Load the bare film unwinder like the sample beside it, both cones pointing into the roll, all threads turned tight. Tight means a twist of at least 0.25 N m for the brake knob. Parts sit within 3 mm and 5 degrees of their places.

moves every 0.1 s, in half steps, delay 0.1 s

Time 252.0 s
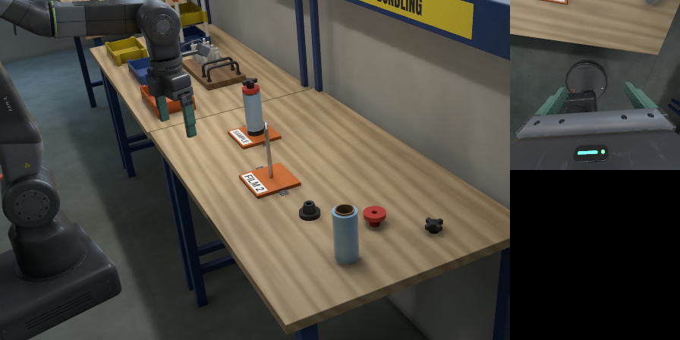C529 R448645559500600500559500419110e362560542

hold
B503497500
B512490500
B524481500
B534473500
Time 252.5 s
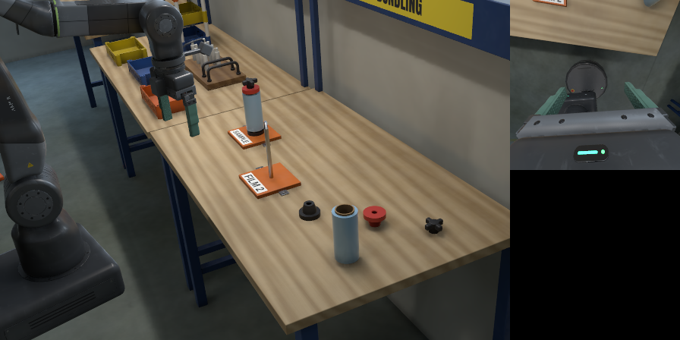C529 R452645559500600500559500419110e364560542

B541467500
B545464500
B545464500
R500500500 B541467500
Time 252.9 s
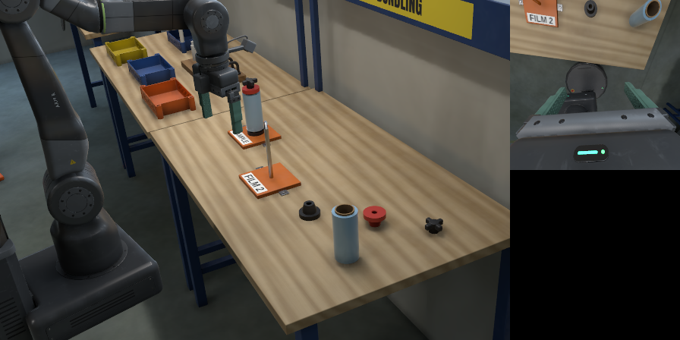C529 R476645558500600500559500419110e386560541

B534473500
B524481500
B512490500
hold
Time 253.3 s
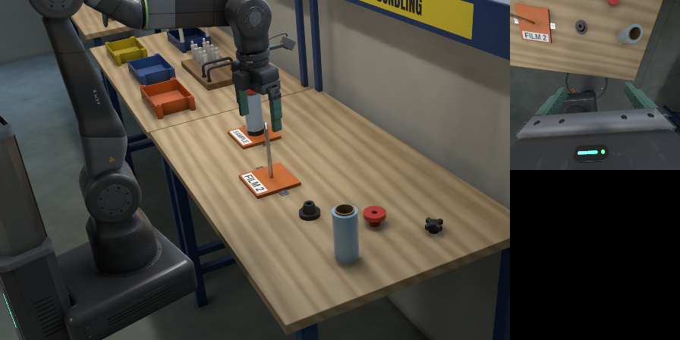C529 R494645557500600500559500419110e406560540

hold
hold
hold
hold
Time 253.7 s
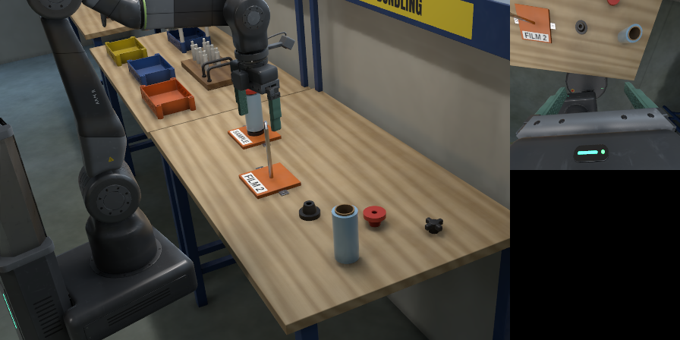C529 R493645557500600500559500419110e407560539

hold
hold
R506514507496506505500
R514530512494514510500
R525548519492520514500
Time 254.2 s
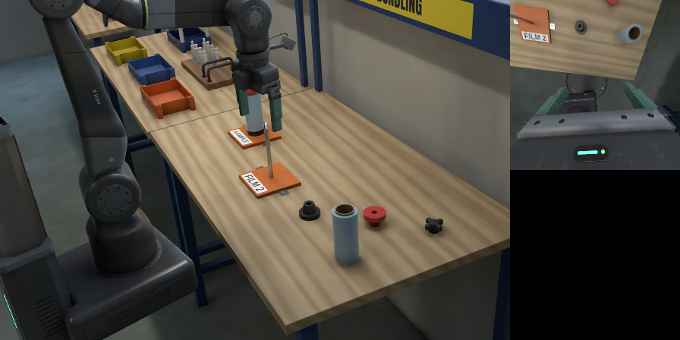C529 R494646557499600499557500418110e409560540

R528556522490524518500
R528560527490526520500
R530560527490526520500
R528560527492526520500
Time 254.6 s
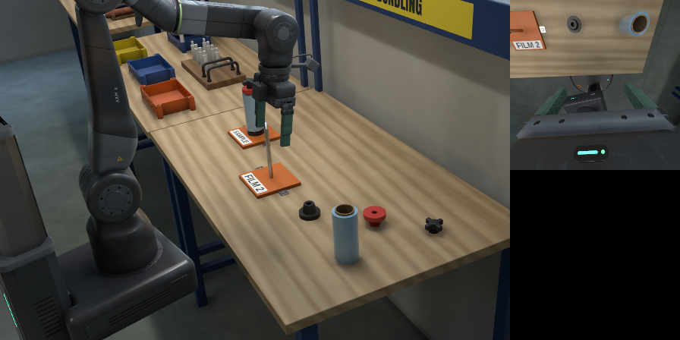C529 R500658562485599493542500409110e427562548

R528562527493526521500
R528560527495526522500
R528560527495526522500
R528560527496526520500
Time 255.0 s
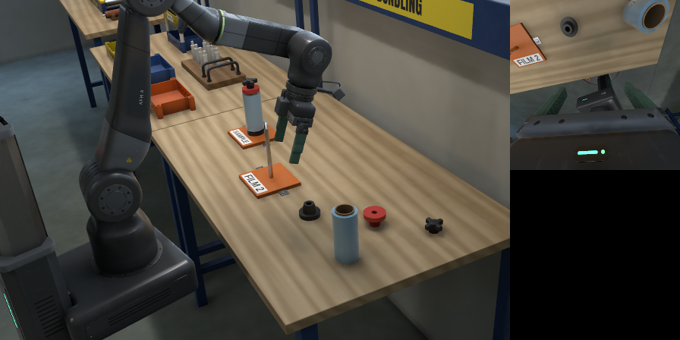C529 R507672568467594492523500403110e448568557

R527560529498526521500
R525558530500526522500
R525560528502526522472
R525560528502526522500
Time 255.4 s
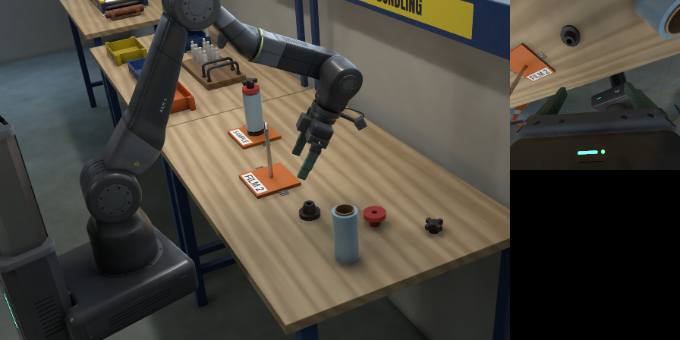C529 R513685575451587498503500400110e467580563

R527560529502528522500
R526560530504528521500
R525560528504526521500
R523560527504526521500
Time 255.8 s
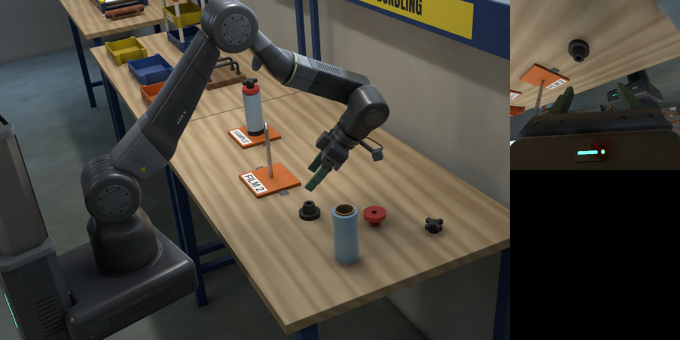C529 R519699581437577512482500402082e484595566

R520558526507524520500
R512548518507520514500
R506534511505514509500
R502516505502508505500
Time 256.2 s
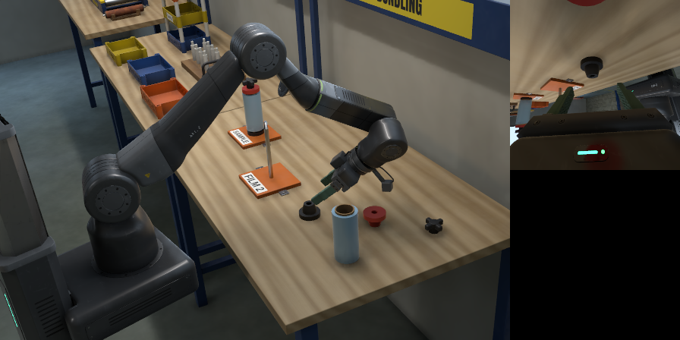C529 R524712587430566526465500406082e496609566

hold
hold
hold
hold
hold
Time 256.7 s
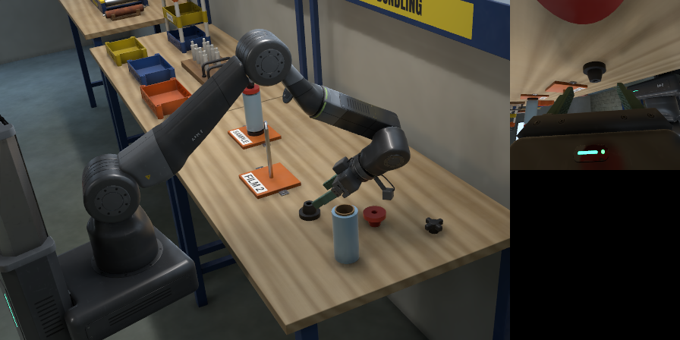C529 R525714587429564529462500408082e498612566

R496496500
hold
R496498500
hold
hold
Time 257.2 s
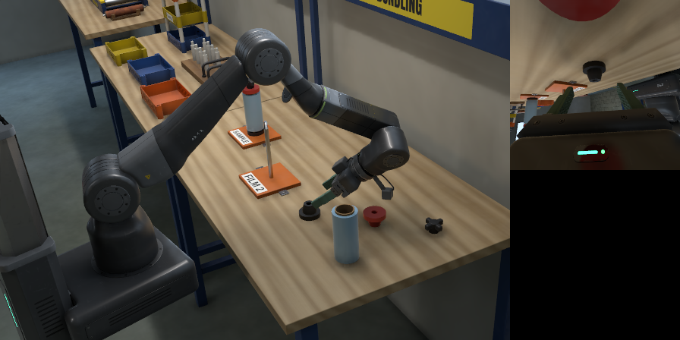C529 R524714587429564529462500408082e498611566

R485514505
R472530510500500500494
R466540514
R467540512
R470538509
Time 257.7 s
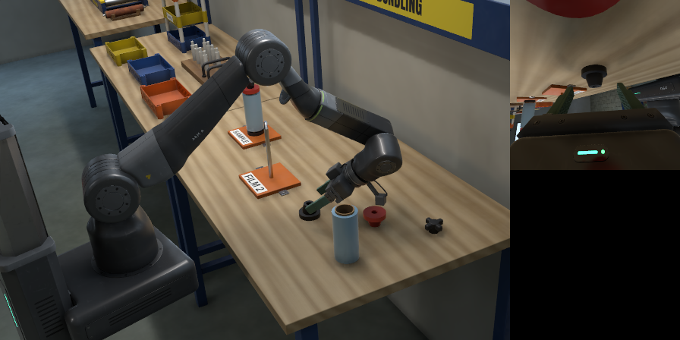C529 R520719589429564529462500408082e498613567

R477532508
R487518505
R495504502
hold
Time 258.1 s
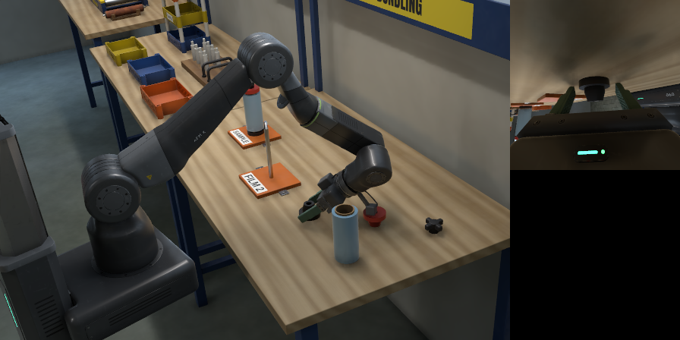C529 R515726591429564529462500408076e499615570

R498498499501500498471
hold
R498498499500500500500
hold
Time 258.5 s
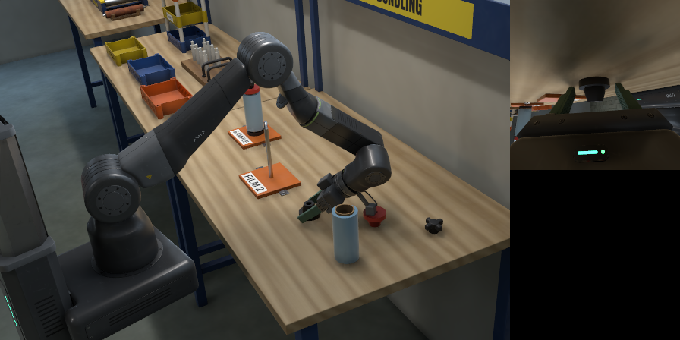C529 R515726591429564529462500408076e499615570

hold
R497500501
R497496501
R497476503
R496448505500502500500
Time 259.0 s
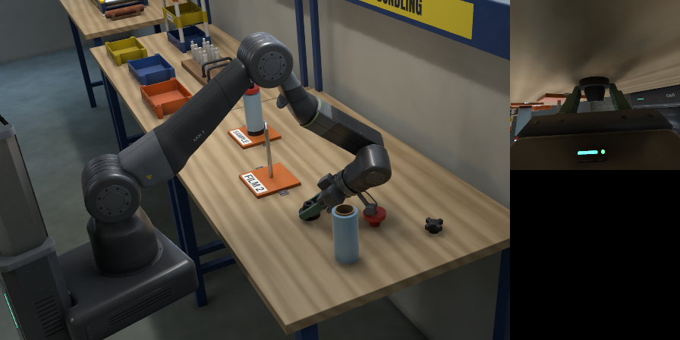C529 R515726591429564529462500408053e499615570

R489424517500504500500
R481412531500504500500
R475408544500504500500
R470412552500504500500
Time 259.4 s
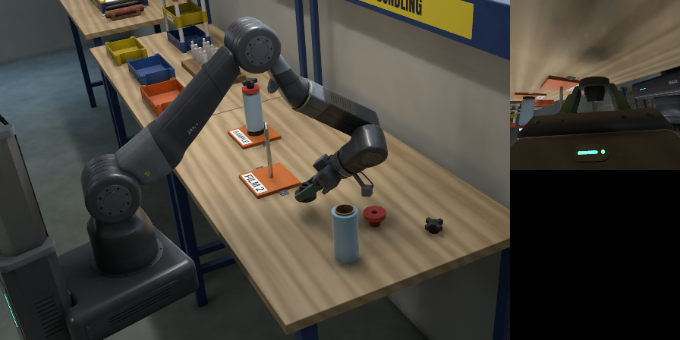C529 R513711595430564531460500408053e491604569

R467416558500504500500
R467418560500506500500
R466422562502506501500
R463424563502504501500
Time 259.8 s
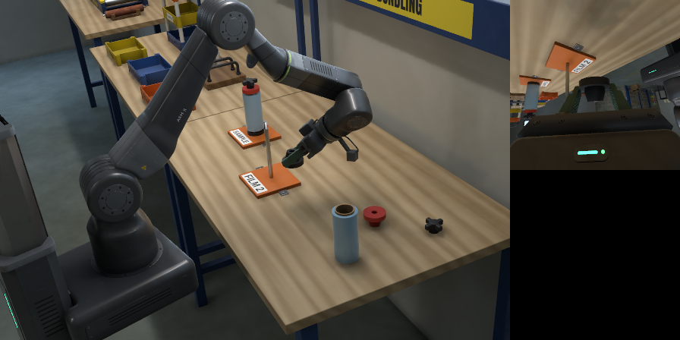C529 R506693607431565533456500410053e479591572

R463430563499504502500
R466438562500504500500
R474458548502504501500
R481476531
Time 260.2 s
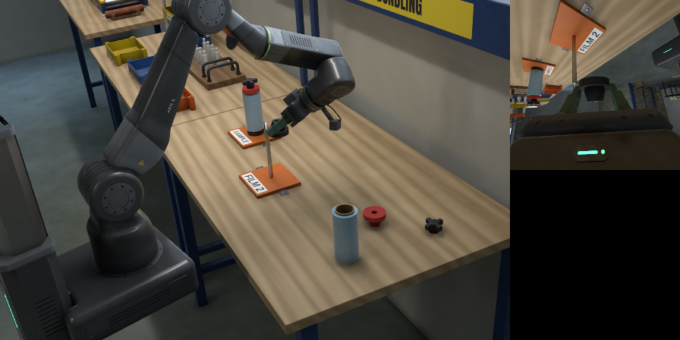C529 R499678621432565535454500411053e468583574

R489490515
R496496505
hold
hold
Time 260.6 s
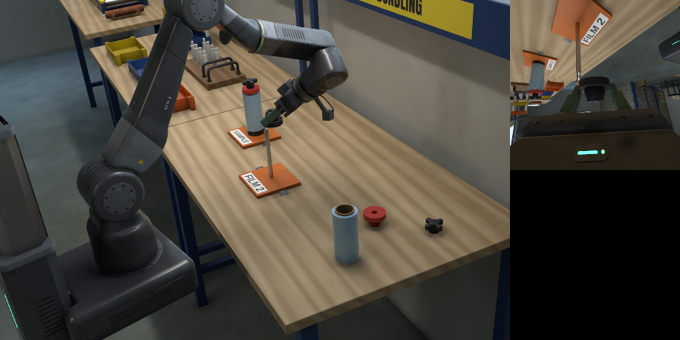C529 R496675626432564536453500412053e465582575

hold
hold
R499500497
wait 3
R490500520
R483502541
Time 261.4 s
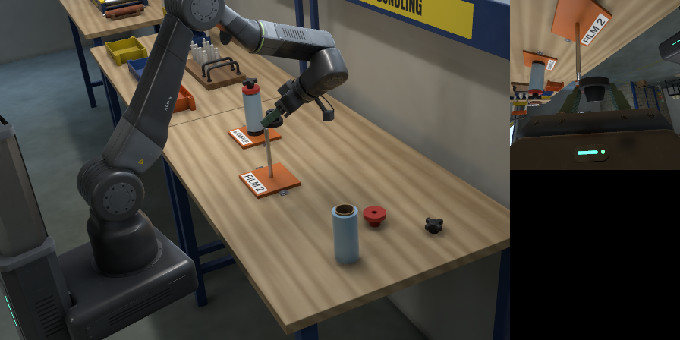C529 R496675626432564536453500412053e465582575

R478504554
R478504554
R481508540
R489514521
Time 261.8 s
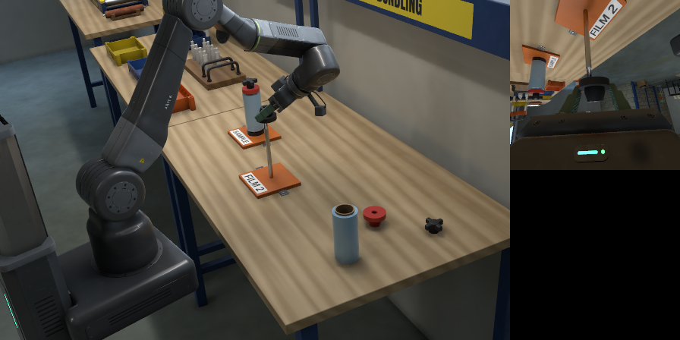C529 R492676637432564536453500412053e464583580

R496518509
R499522502
R498530499
R499540497
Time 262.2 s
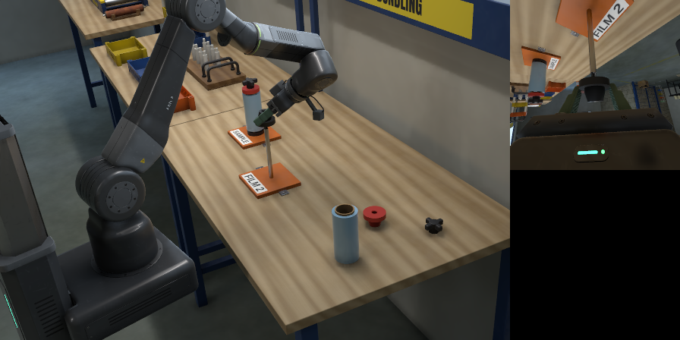C529 R491681639432564536453500412053e465585582

R498552499
R498560499
R498564499
R499564497
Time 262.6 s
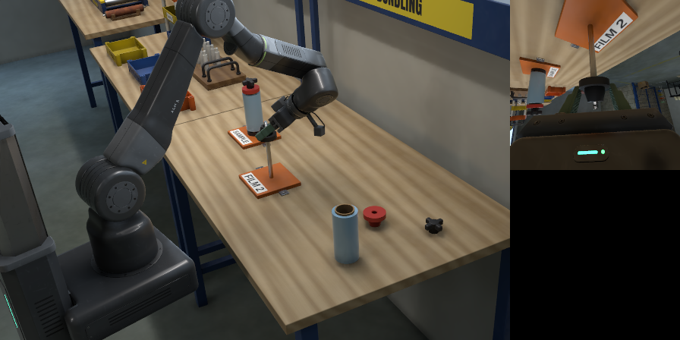C529 R491693639432564536453500412053e469590586

R499566497
R498566499
R498564499
R498562499
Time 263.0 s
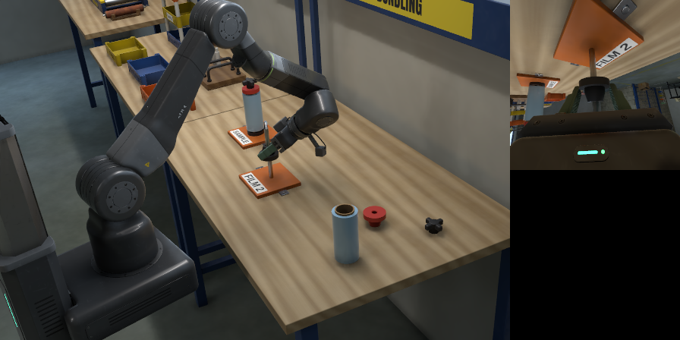C529 R491708639432564536453500412053e475598590

R498560499
R498556499
R498542499
R499526497500500500524
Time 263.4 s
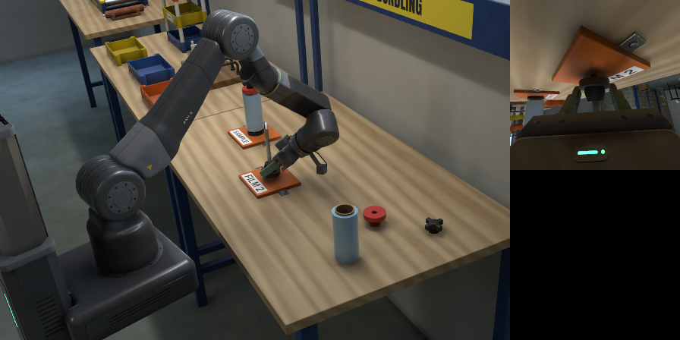C529 R491721639432564536453500412053e480606594

R499510497
hold
hold
hold
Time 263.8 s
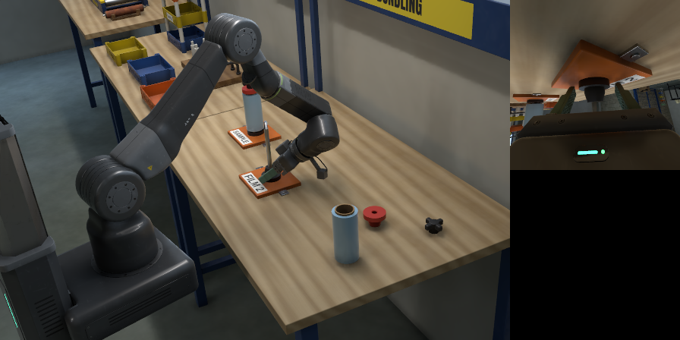C529 R491724639432564536453500412078e481609595

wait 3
R515484491500500500504
R533466479499500497500
R548452462497500492500
R557446446495500487500
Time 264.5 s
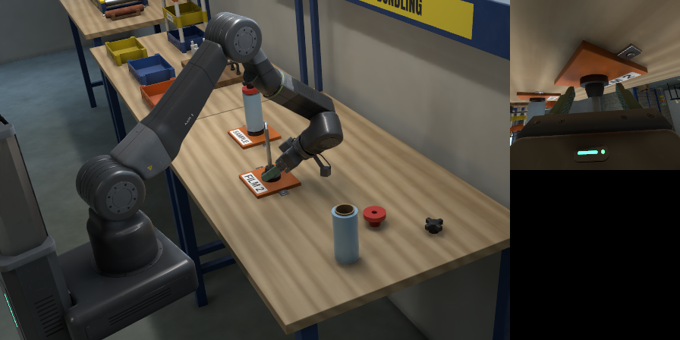C529 R495720637433565536453500412077e482607593

R553450429490498483500
R545456417489498480500
R541460411488498478500
R538462408488498478500
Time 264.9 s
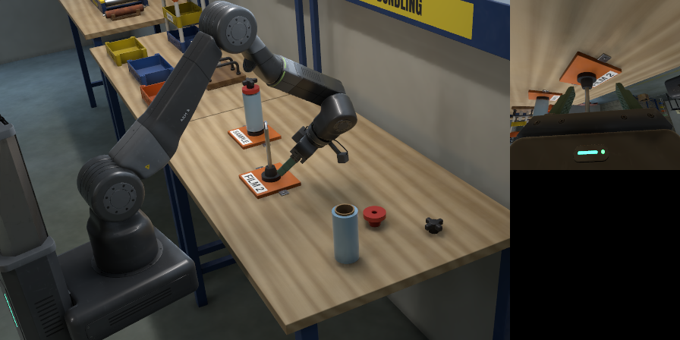C529 R506709622441574531453500412077e480598583

R536464407488496478500
R535468406488496478500
R534468403488498478500
R534468403488498476500
